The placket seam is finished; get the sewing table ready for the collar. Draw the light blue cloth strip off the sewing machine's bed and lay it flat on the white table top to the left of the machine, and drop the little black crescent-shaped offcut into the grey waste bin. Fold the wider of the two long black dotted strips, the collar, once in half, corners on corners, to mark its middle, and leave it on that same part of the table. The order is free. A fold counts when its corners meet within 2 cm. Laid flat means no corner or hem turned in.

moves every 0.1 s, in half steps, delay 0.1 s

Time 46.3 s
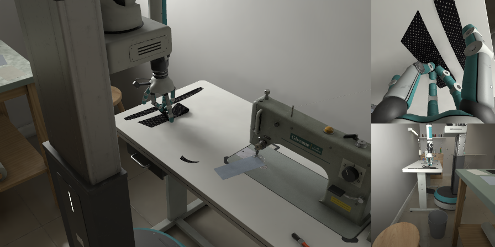C533 R478701585502600505574496567002t500494646i589471645m507507647r493508647l411471645e477536577

R480514495500502503500
R483512495
R490506496
R496500496
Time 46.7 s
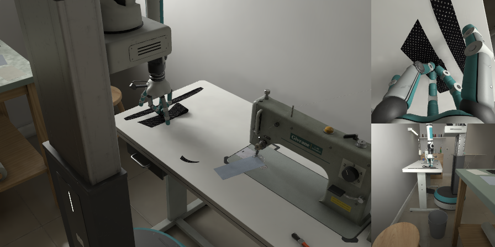C533 R475704584500600505575497566002t500493646i589471645m507507647r493508647l411471645e474539578

hold
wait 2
Rt500526479r517479481
Rt500514488i506498497m491489489r510488489l494498497
Rt500488499i513496492m505508498r496508498l487496492
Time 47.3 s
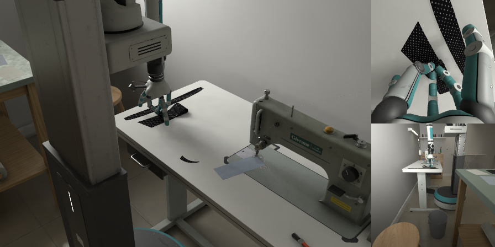C533 R474704584500600505575497566002t500493646i589471645m507507647r493508647l411471645e474539579

Rt500474501i518494489m512519500r485523501l478493485
Rt500473501i516495489m516525501r485523500
Rt500477501i513496490r487519501l488496490
Rt500489500i506498495m507510501r494508500
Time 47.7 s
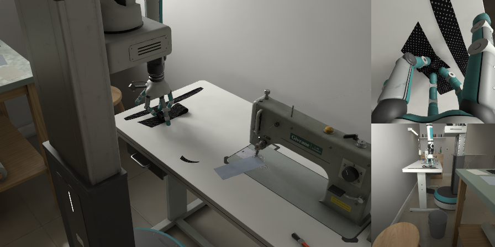C533 R474704584500600505575497566039t500472646i607465635m516521646r483523647l392465633e474539579

Rt500495501
Ri502499498
R501496499497500500500
R504492498493498499500
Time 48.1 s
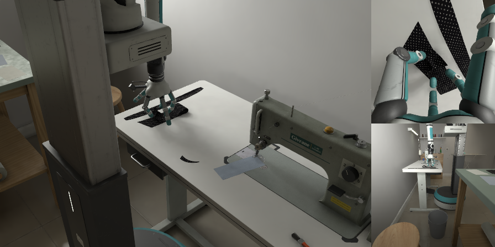C533 R474704584500600505575497566061t500461647i612464630m523531647r478531646l388463629e474539579

R507486501489496500500
R509484503486496503500
R510482504485498508500
R508482500483502512500
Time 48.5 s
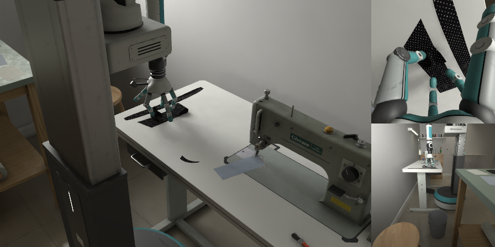C533 R475702585499600497573503568061t500461647i613463629m523531647r478531646l387463629e474537578

R508482500486504517500
R508484500488504519500
R508486500492504514500
R506490500495504511500
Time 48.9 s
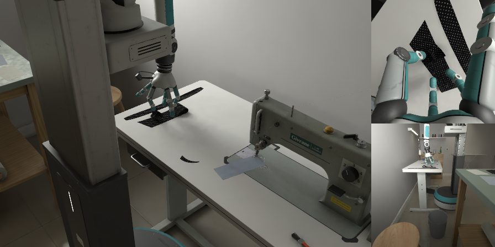C533 R477698585488598486574519565061t500461647i613463629m523531647r478531646l387463629e480536576

R501494499499502507500
hold
hold
hold
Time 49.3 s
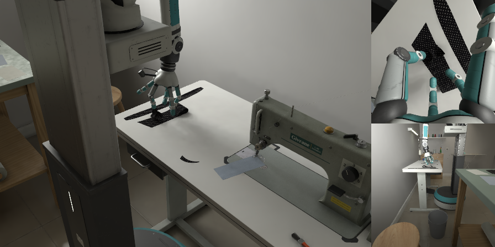C533 R477697585482597484573524564061t500461647i613463629m523531647r478531646l387463629e483536575

R491506489
R480516478
R471522470499500501500
R465522467
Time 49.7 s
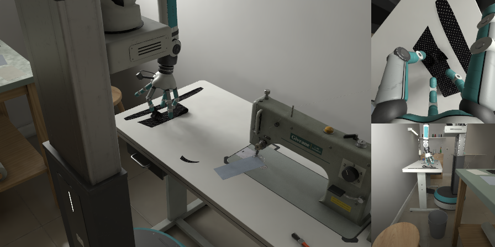C533 R475699582482597484573524563061t500461647i613463629m523531647r478531646l387463629e482537576

R465516467
R465508467
R468504467
R471504470
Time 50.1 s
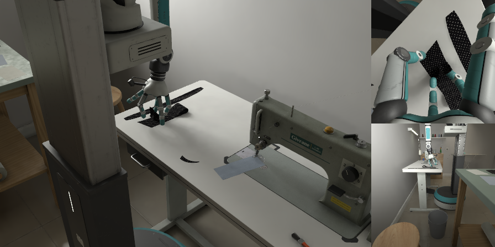C533 R467703575481597484573525563061t500461647i613463629m523531647r478531646l387463629e477540578

R474510475
R480514481
R488514486
R494514492
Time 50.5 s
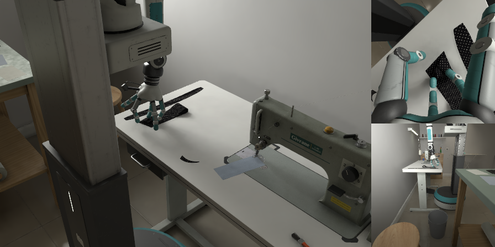C533 R462705571481597484573525563061t500461647i613463629m523531647r477531646l387463629e473542579

R498508496
R500500497501500499500
R500494497500498497500
R499488499500494494500
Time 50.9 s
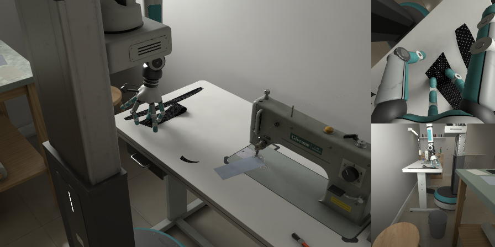C533 R461707571482597484573524564060t500461647i613463629m522530646r477531646l387463629e473544580

R499478499503492491500
R500472500502492489500
R507470504504494487500
R513472507507494487500
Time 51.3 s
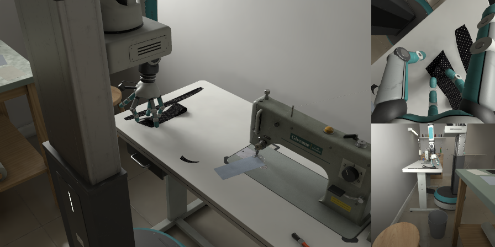C533 R462702571490598484571518568060t500461647i613463629m522531647r477531646l387463629e469539579

R517474511508496488500
R516476512510500490500
R517476511511502491500
R519476509511502494500
